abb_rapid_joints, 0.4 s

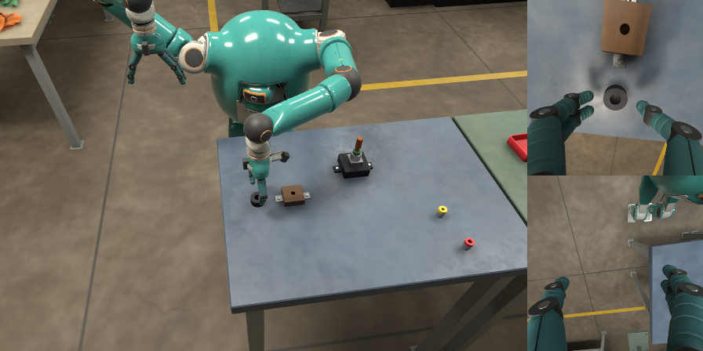R joints 56 136 6 114 -36 101 127, 305 -317 252, 0 0 -100, 0 100 0, 126, tips 0 -75 146, 12 74 147, -12 74 147. L joints 130 29 -85 61 -73 90 68, 576 -36 54, -1 0 -100, 99 15 -1, 59, tips 0 39 145, 12 -38 147, -12 -38 147. Torso joints 376. Base. Camera 1278 -59 912, -66 3 -75, 5 100 0
T_ROB_R: MoveAbsJ [55.7,136.2,5.9,114.1,-35.8,101.4,126.7], vmax, fine, tool0;
T_ROB_R: g_MoveTo 126.1;
T_ROB_R: Set_thumb [0.0,-74.9,145.6];
T_ROB_R: Set_index [11.5,73.6,146.7];
T_ROB_R: Set_middle [-11.5,73.6,146.7];
T_ROB_L: MoveAbsJ [130.4,29.1,-85.5,61.0,-72.6,90.0,68.2], vmax, fine, tool0;
T_ROB_L: g_MoveTo 59.5;
T_ROB_L: Set_thumb [0.0,38.7,145.5];
T_ROB_L: Set_index [11.5,-37.8,146.6];
T_ROB_L: Set_middle [-11.5,-37.8,146.6];
Set_torso [376.0];
Set_base [0.0,0.0,0.0];

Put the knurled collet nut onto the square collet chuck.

T_ROB_R: MoveAbsJ [55.8,136.2,5.8,114.1,-35.8,101.5,126.8], vmax, fine, tool0;
T_ROB_L: MoveAbsJ [129.9,28.4,-85.8,60.9,-73.3,89.0,68.4], vmax, fine, tool0;
T_ROB_L: g_MoveTo 59.9;
T_ROB_L: Set_thumb [0.0,39.0,145.5];
T_ROB_L: Set_index [11.5,-38.2,146.7];
T_ROB_L: Set_middle [-11.5,-38.2,146.7];
